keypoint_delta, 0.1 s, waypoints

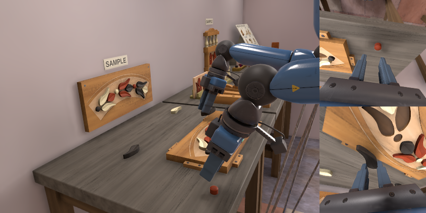R 147 300 907, -38 92 -10, 28 1 -96, 24. L 94 312 504, -35 90 25, -56 1 -83, 32. Base. Camera 366, -2 30 96, 100 7 0

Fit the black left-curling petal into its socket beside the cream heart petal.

R534501496508498452504497502 L500511494499500494496500496 B500500501
